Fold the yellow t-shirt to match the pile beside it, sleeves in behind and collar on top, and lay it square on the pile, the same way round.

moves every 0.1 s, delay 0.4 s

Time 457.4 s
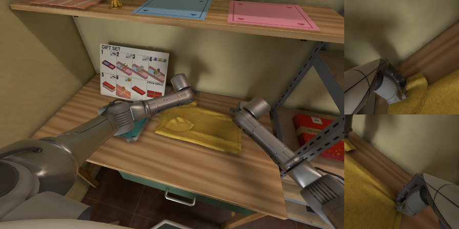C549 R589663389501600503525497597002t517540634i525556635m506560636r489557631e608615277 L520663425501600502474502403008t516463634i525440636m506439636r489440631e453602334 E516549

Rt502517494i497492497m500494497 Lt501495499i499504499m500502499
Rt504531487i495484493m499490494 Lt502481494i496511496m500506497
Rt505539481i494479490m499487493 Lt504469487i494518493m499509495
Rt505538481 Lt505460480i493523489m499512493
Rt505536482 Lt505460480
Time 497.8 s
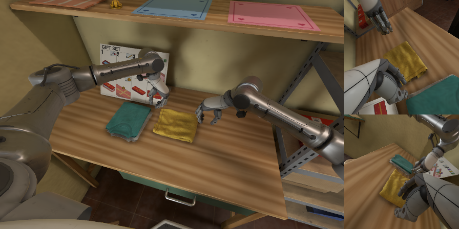C549 R540637361500600500406500534032t515527634i525575636m506574635r489575631e621591288 L477640391459591499411460520014t516465634i525434635m507434635r489433631e413573340 E516549

hold
hold
Re498498501 Le505498502
R500500499e498496500 Le505496501
Re497495500 Le506495501
Re496494499 Le506495500
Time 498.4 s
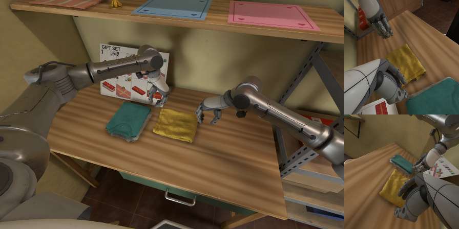C549 R540637361500600500406500534032t515527634i525575636m506574635r489575631e620591288 L477636389458591498411460520014t516465634i525434635m507434635r489433631e412571339 E516549

Re496492499 Le507494500
Re495491498 Le507493500
Re495491498 L501500499e507492499
Re494490498 Le508491499
Re494489498 L500500498e508491499
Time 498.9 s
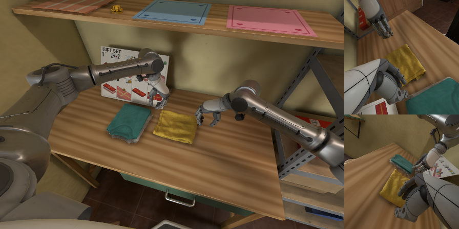C549 R540641361500600500406500534032t515527634i525575636m506574635r489575631e620593288 L477641389458591498411460520014t516465634i525434635m507434635r489433631e413574339 E516549

Re494488498 Le508491499
Re494488498 Le508491499
Re493488498 Le509491499
Re493488498 Le509490499
Re493488499 Le510490499
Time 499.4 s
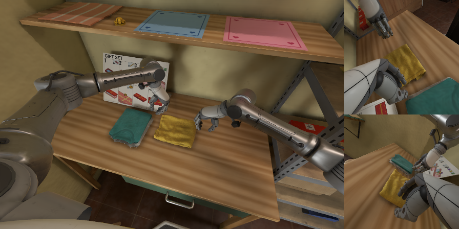C549 R540652361500600500406500534032t515527634i525575636m506574635r489575631e618598286 L478651389458591498411460520014t516465634i525434635m507434635r489433631e415579339 E516549

Re493488499 L500498499e510490499
Re493488499 Le510491499
Re494490500 Le509493499
Re494492500 Le508494499
R500498498e495494500 Le507495500
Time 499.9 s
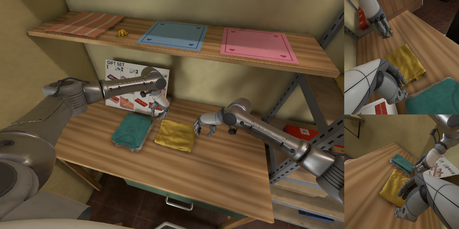C549 R540663361500600499406500534032t515527634i525575636m506574635r489575631e615603285 L477662389458591498411459520014t516465634i525434635m507434635r489433631e417584338 E516549

Re496495501
L500498498
hold
hold
hold
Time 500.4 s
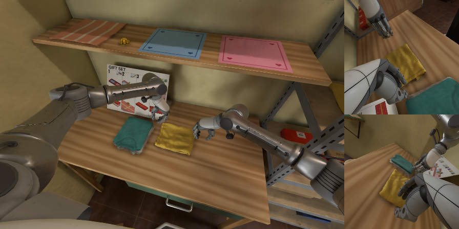C549 R540670361500600500406500534032t515527634i525575636m506574635r489575631e613605284 L478670389458591498411460520014t516465634i525434635m507434635r489433631e420587337 E516549

B502501504
B509505517
B518510535
B526514550
B530517558
B530517558
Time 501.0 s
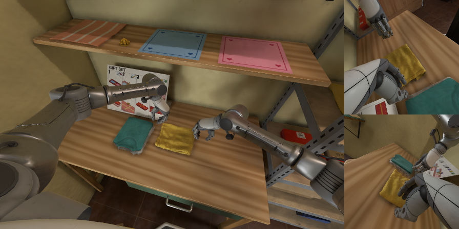C549 R540670361500600500406500534032t515527634i525575636m506574635r489575631e612605284 L477670389458591498411460520014t516465634i525434635m507434635r489433631e420587337 E516549

B526515550
B518510534
hold
hold
hold
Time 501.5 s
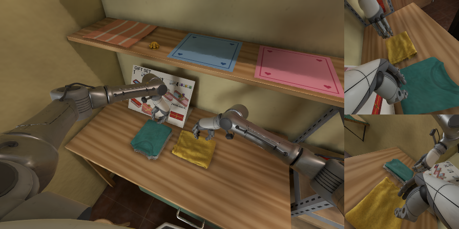C549 R540671361500600499406500534032t515527634i525575636m506574635r489575631e612605283 L477671389458591498411460520014t516465634i525434635m507434635r489433631e420587335 E516549

hold
hold
hold
hold
hold
